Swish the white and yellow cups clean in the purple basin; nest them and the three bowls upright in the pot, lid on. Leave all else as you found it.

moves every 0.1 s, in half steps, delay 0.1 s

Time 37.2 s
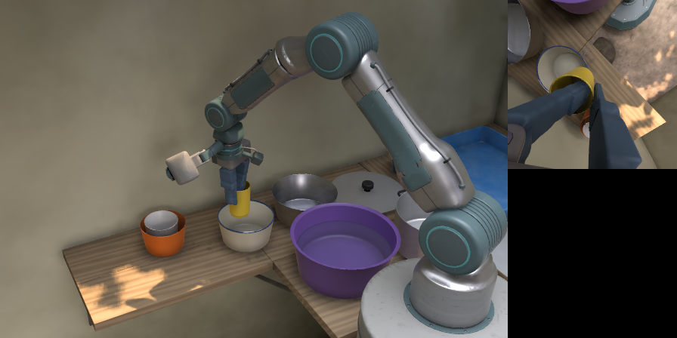C532 R482729586504600505446506416006e539607534

R451502509499462502500
R451504509500462500500
R451504509500462500500
R448504510501462503500
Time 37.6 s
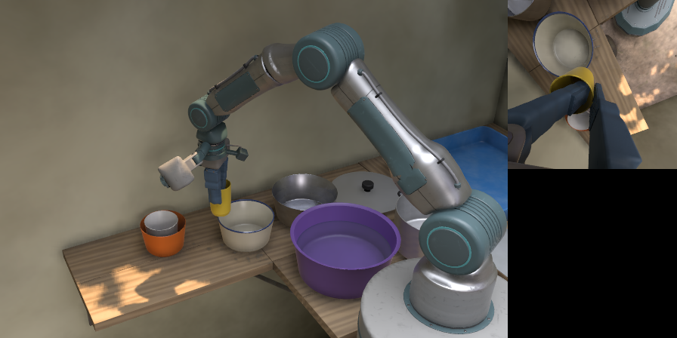C532 R472730589502600505472506404006e534612536

R448504510501462503500
R448506510502462501500
R446506510500462500500
R444506509500462500500
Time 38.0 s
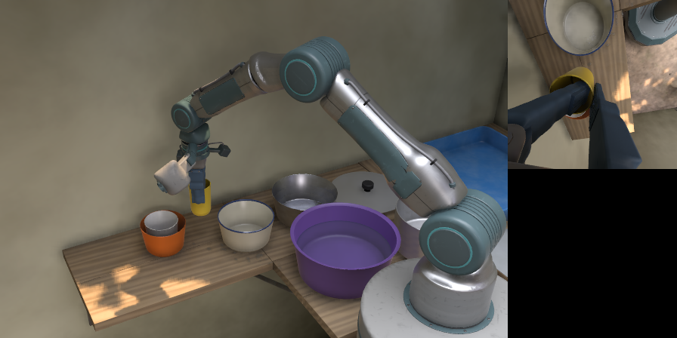C532 R460732591500600506499506400006e528620538

R444508509499462502500
R441508510501462503500
R437512513502462501500
R438516511502464501500
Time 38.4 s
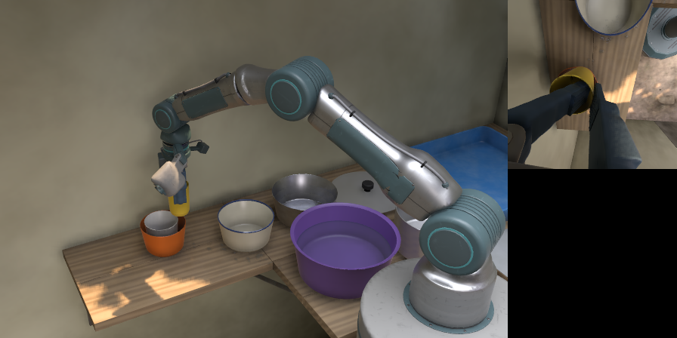C532 R448734594499600505527505404006e521630540

R448520510501468503500
R462520506501476503500
R481512501502486501500
R494502499
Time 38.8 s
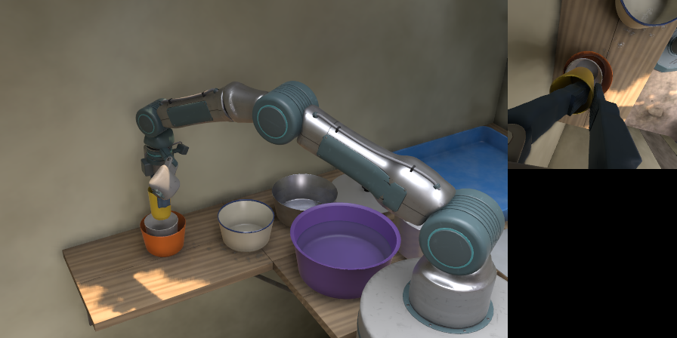C532 R437739596498600505547505412006e515645542

hold
hold
R504520498
R504542498497502501500
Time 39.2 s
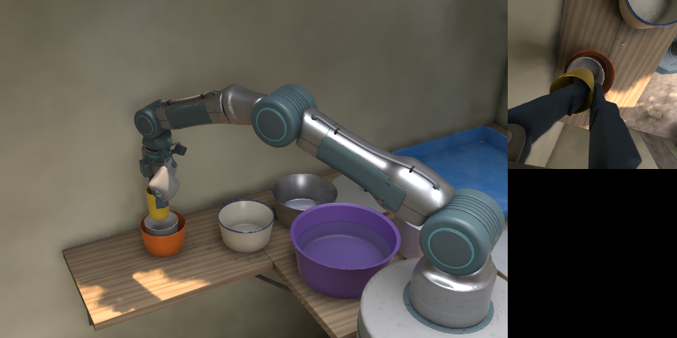C532 R437739596497600505548506412006e514646542

R503556499
R503556499
R504552498
R502546497
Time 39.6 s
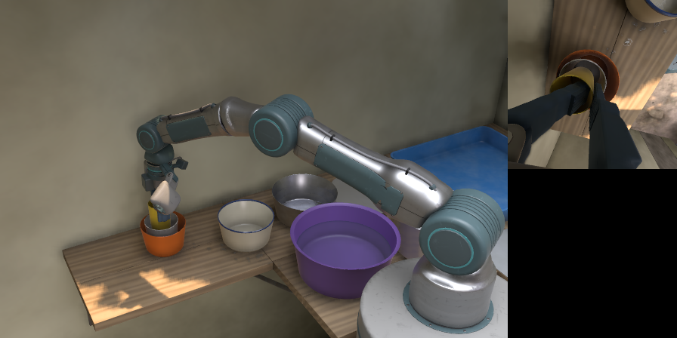C532 R437752597498600504547504412006e513653544

R502536497
R502532497
R504522498
R504516498
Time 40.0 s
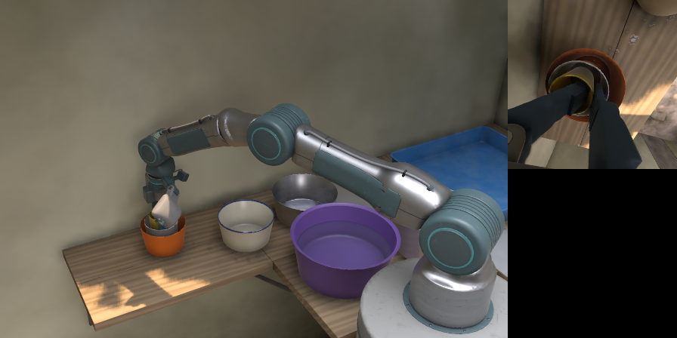C532 R437760597497600504547505412006e512658544

hold
hold
hold
hold
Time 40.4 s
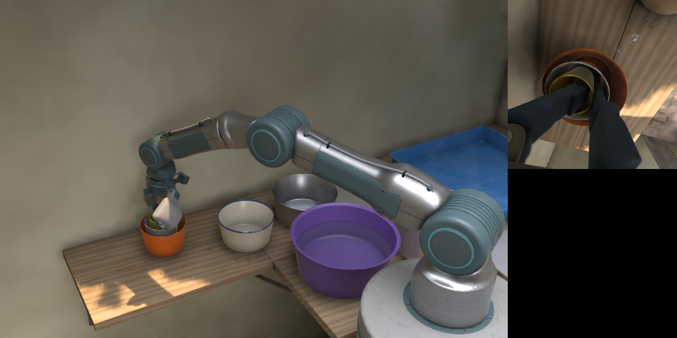C532 R437761597497600504547505412006e512659544

hold
R502500497498500499518
hold
hold
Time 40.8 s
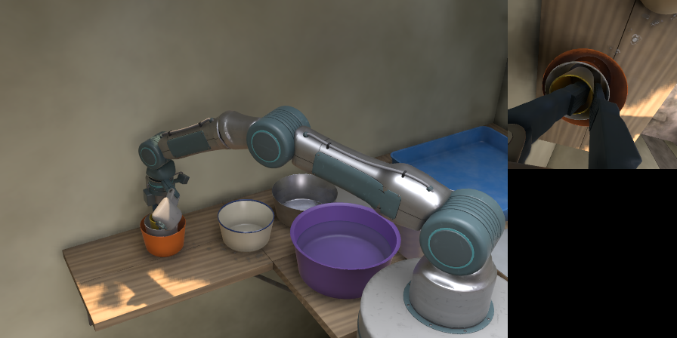C532 R437761597497600504547505412006e512660544

hold
hold
hold
R504488498
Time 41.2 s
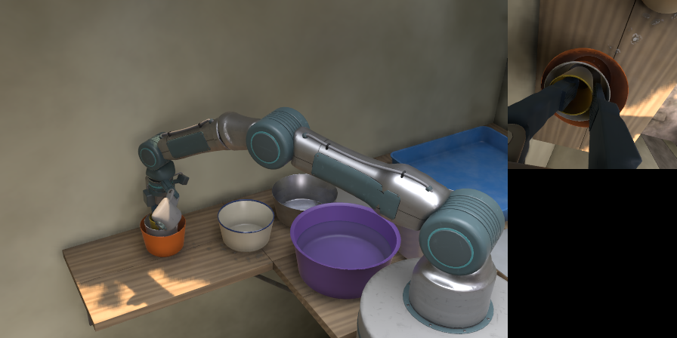C532 R437762597498600504547504412024e512661545

R505470496
R503452495
R503440495
R512444495
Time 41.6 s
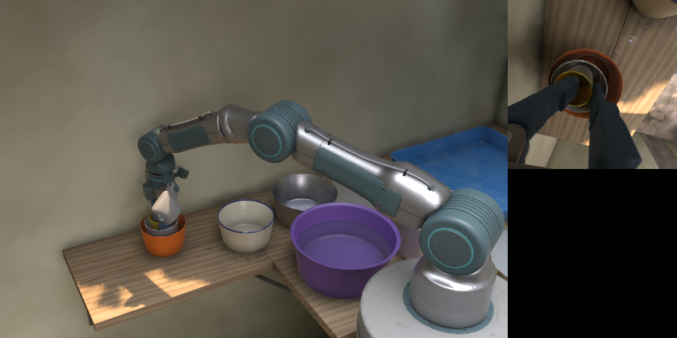C532 R437755596497600504547504412024e512656544

R533450503501504498500
R560460509503512499500
R584466514504522500500
R601472516504530500500
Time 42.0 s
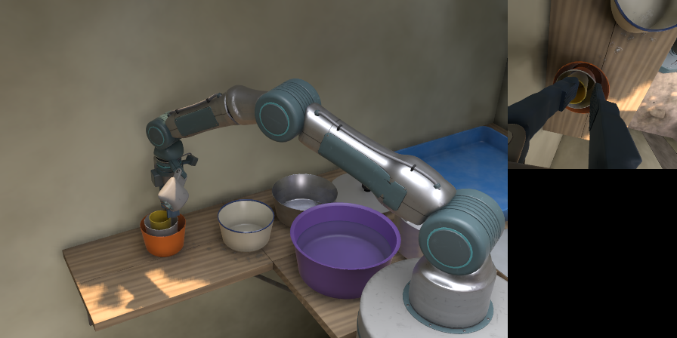C532 R445746598498600505542506409024e516644544

R607478518505534499500
R605482518505536499500
R600482518505536499500
R598482517505536499500
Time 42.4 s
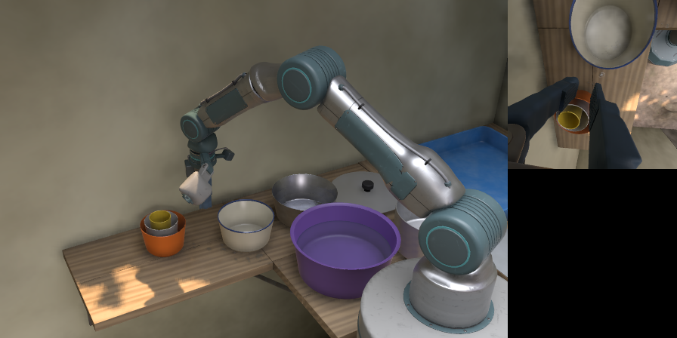C532 R467742602499600510518510402024e527627544

R597484516505538499500
R597486516505538499500
R598486517504536498500
R600486518504536498500
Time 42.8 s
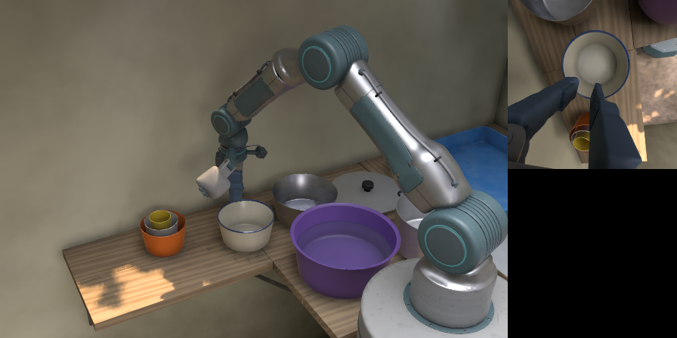C532 R487740606502599513491513401024e537616545

R602488519506536497500
R600492518506534497500
R594496517505528499500
R579500515504524500500
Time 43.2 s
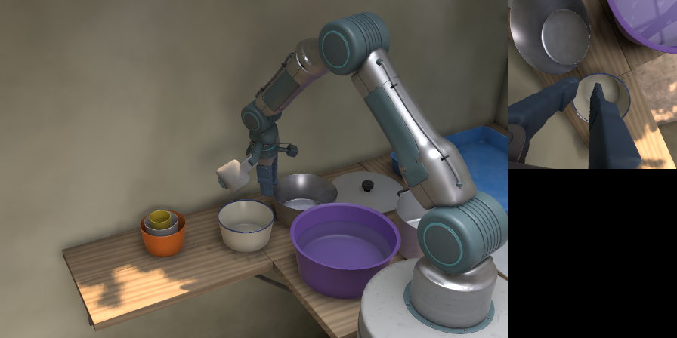C532 R508738610507599516467517407024e547610546

R559508510503518499500
R538512506501510498500
R519508504501504498500
hold
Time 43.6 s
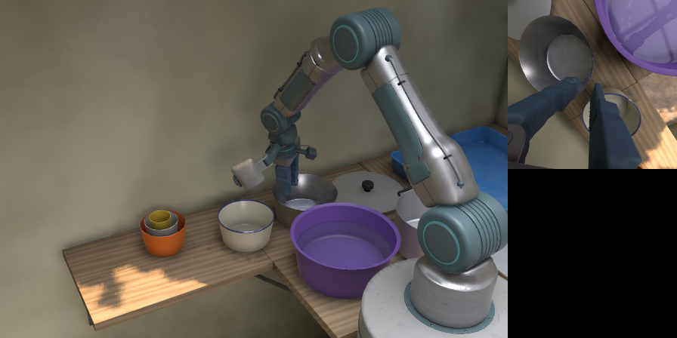C532 R519740613509598516457518412024e552608548

hold
R506518497
R510540499
R511554501502500501500
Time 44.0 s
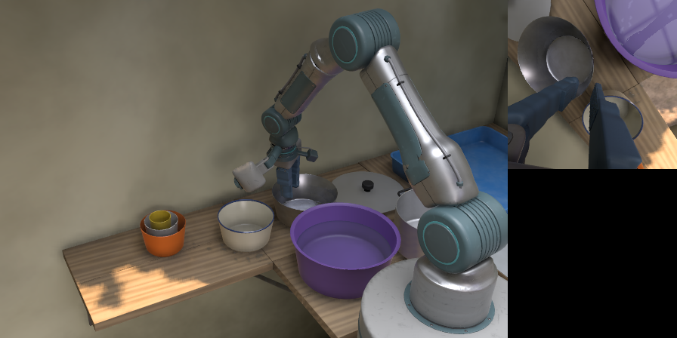C532 R520743613509598516457519412024e552609549

R508554507
R508548507
R508538507
R506526506
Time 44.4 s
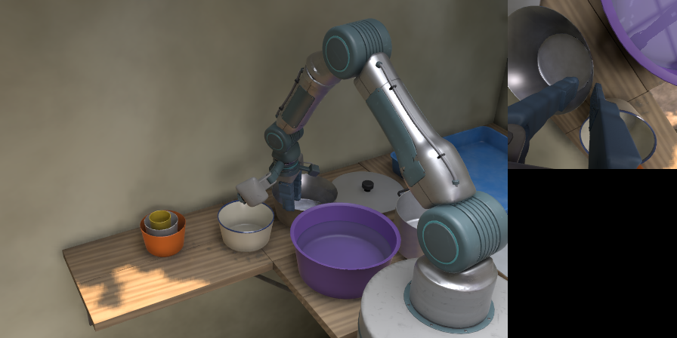C532 R521755615509598517456519412024e549616554

R504518505
R503508502
hold
R501496498
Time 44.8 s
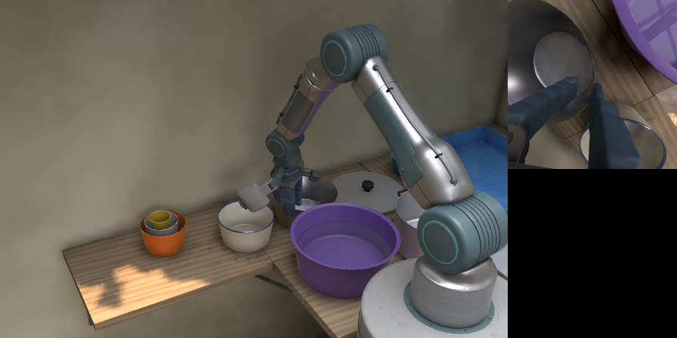C532 R522758616509598517456519412024e549619557

hold
hold
hold
R501498498500500500476
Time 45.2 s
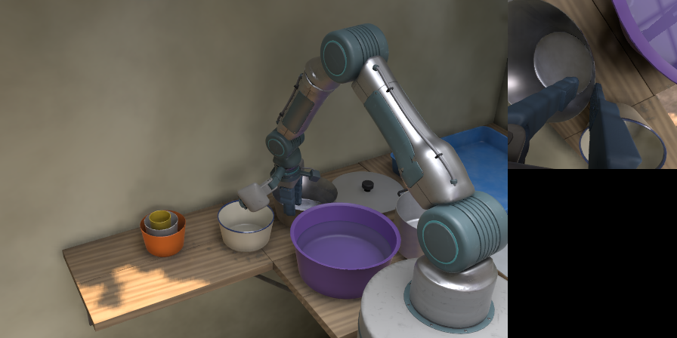C532 R522758616508598517457519412024e549619557

hold
hold
R502496497
hold
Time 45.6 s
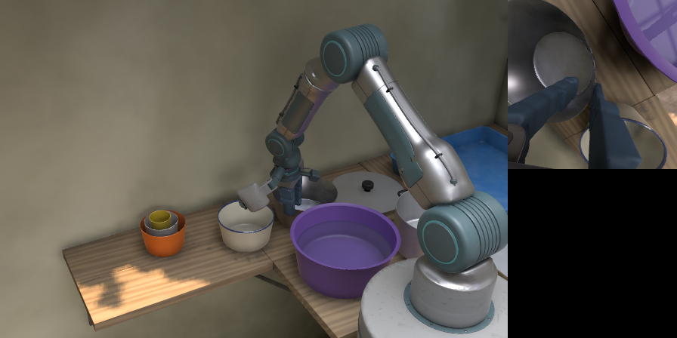C532 R522759616509598517457519412024e549619557

hold
hold
hold
hold
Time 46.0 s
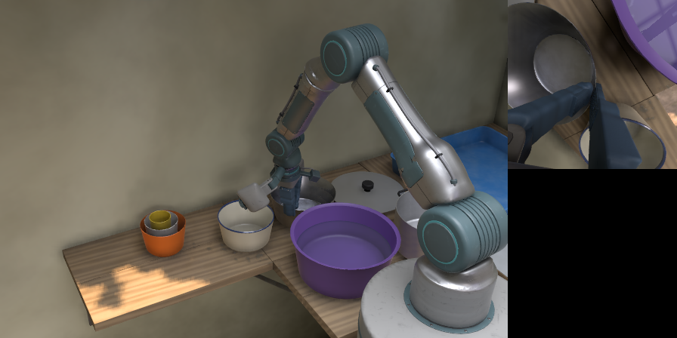C532 R522758616508598517457519412002e549619557

hold
R503484499
R503462499
R504434498503506499500
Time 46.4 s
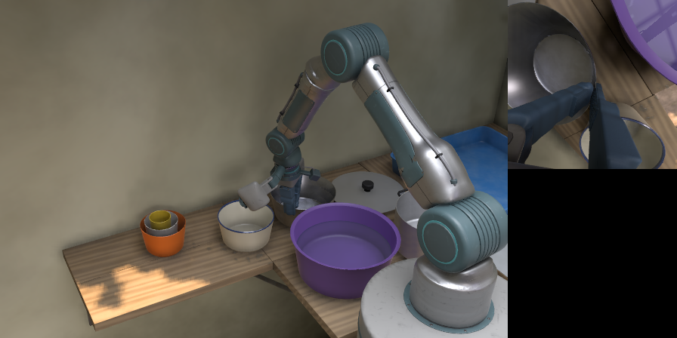C532 R522757616508598517457519412002e549619557

R507410495501514498500
R512396495501522498500
R519392495500524500500
R533396491500526500500
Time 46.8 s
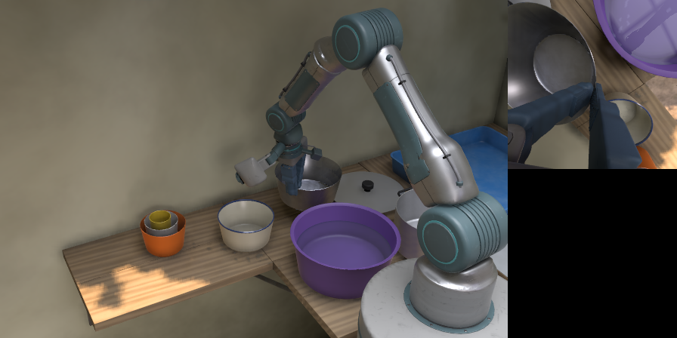C532 R524738616511598516446519418002e553609550

R548400488501528498500
R564412486501530498500
R579428483501532498500
R594452480501532498500
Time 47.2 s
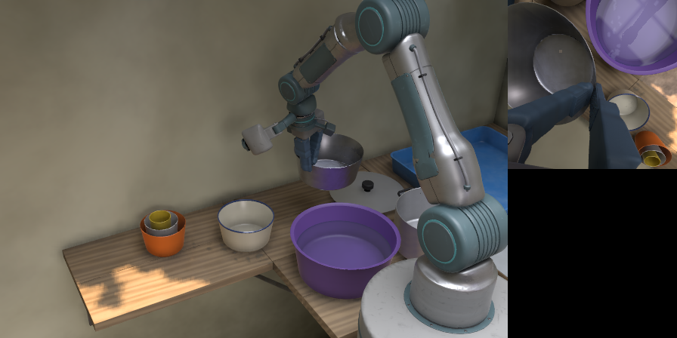C532 R535719613513598513430519431002e562598541

R602474478501532498500
R606492475501532498500
R608504476501532498500
R608510476501532498500
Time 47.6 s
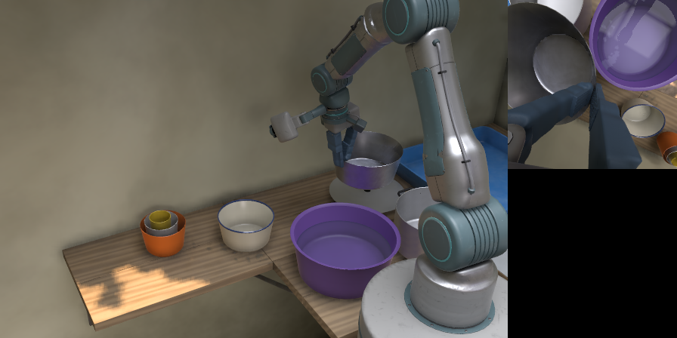C532 R556715609516598510416519449002e573591536

R608512476499530497500
R605514477499530497500
R605516477501528498500
R598518478501526498500
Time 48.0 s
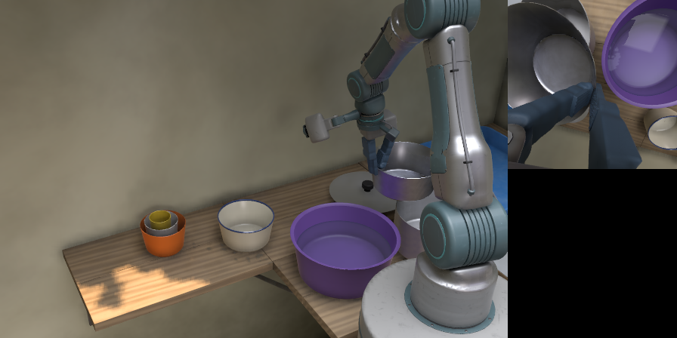C532 R578719605518598506407518470002e582589535

R590520480501522498500
R571522485501516498500
R548526488499512497500
R528520491500508496500
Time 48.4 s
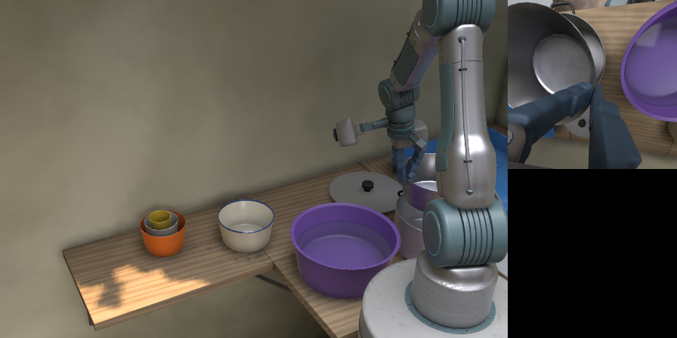C532 R595724601518598503403518484002e589589536

R512508495
hold
hold
hold
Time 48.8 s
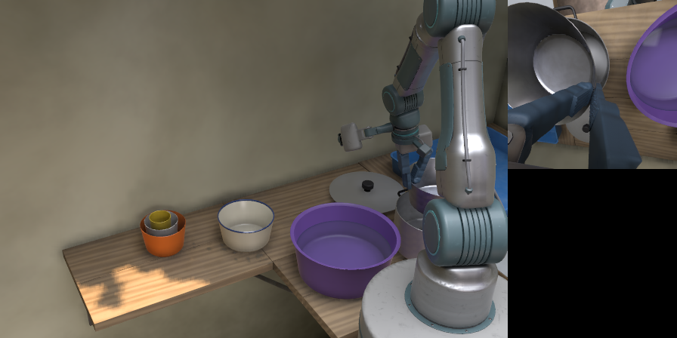C532 R598726601519598503403520486002e590590538

hold
R498498499
hold
hold
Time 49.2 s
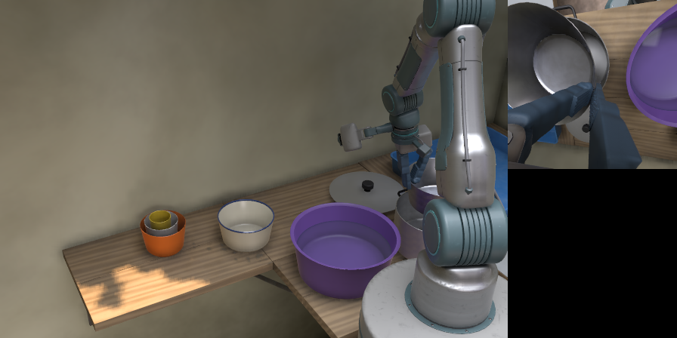C532 R597726601519598503403520486002e590590538

hold
R510516494
R517538491497498501500
R514558492
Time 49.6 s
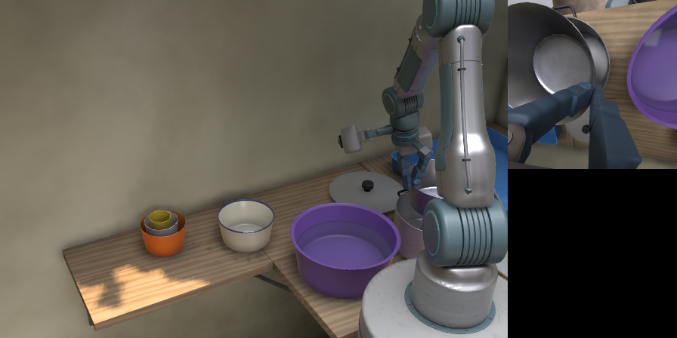C532 R598729600519598503403519486002e590590539

R506566497
R501568498
R499566497
R499558497
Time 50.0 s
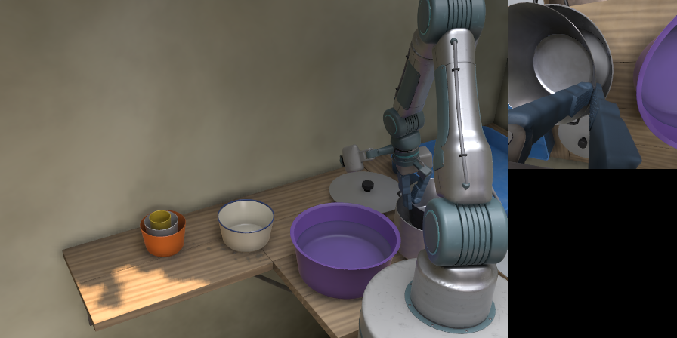C532 R600743600519598501403519485002e591597549

R502550497
R501540498501500498500
R501532498
R501522498
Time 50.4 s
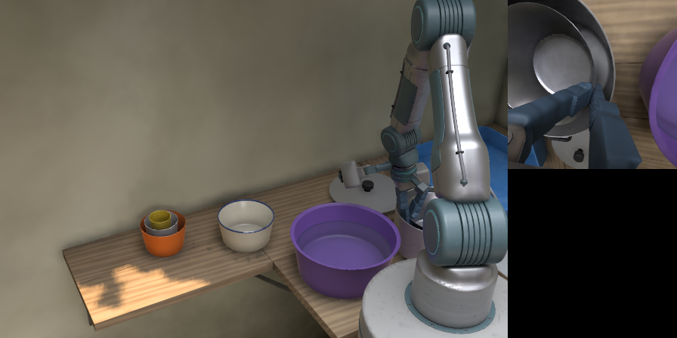C532 R600754600519598501403519485002e590604557

R501516498
hold
hold
hold
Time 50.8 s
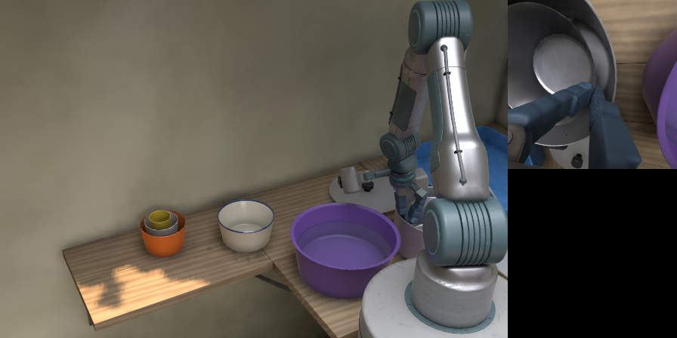C532 R600757600519598502403519485002e590607560

hold
hold
hold
R501498498500500500522
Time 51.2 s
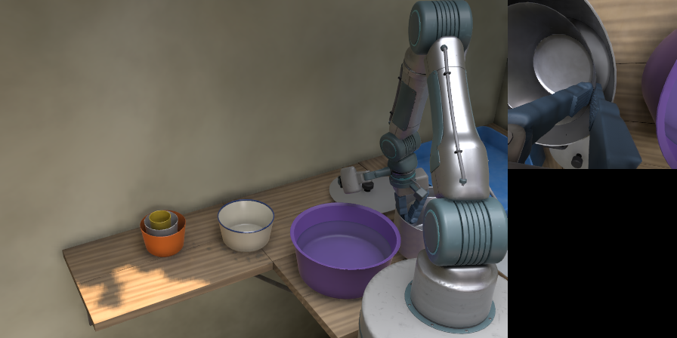C532 R600757600519598502403519485002e590607560

hold
hold
hold
hold
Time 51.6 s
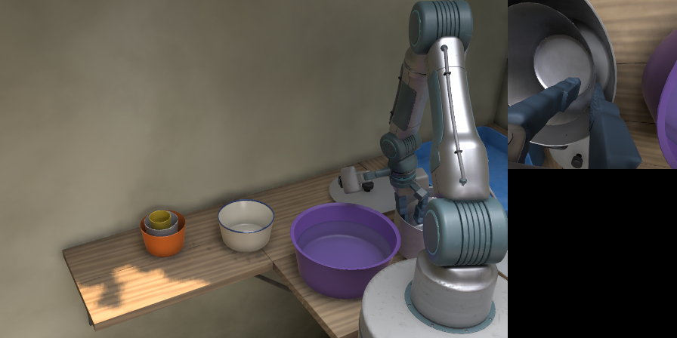C532 R600757600519598501403519485028e590607560

hold
R499494497
R498478496
R493458496
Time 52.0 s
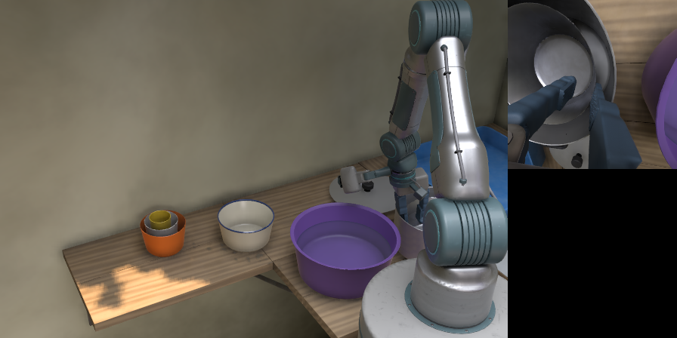C532 R599757600519598501403519485028e590607560

R490446497
R486442497
R472442496
R452446496500498500500
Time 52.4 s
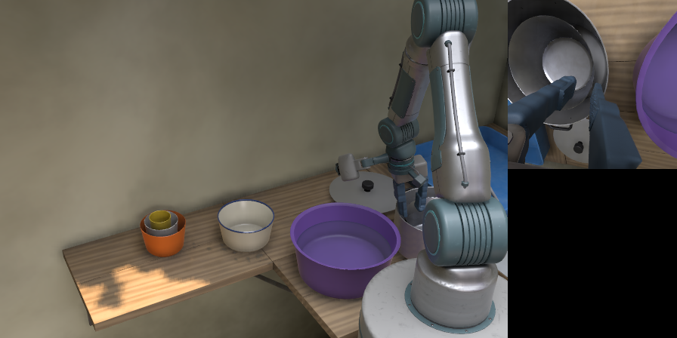C532 R597746600519598502403519485028e589600553

R424458496500494500500
R404470495500492500500
R393482494499490502500
R391488493499490502500
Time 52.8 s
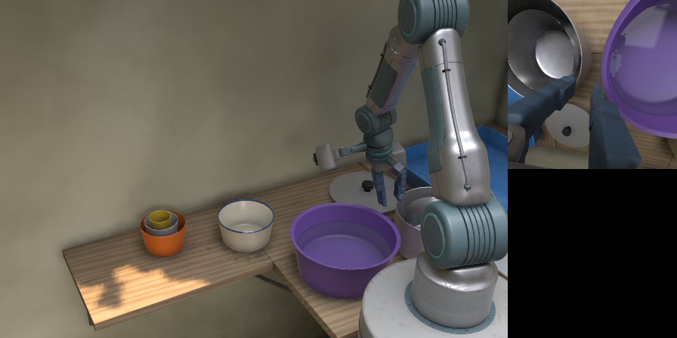C532 R580738599519598503404519481028e582596546

R390494495501488503500
R390496495501488503500
R390498495501488503500
R391500493499488502500
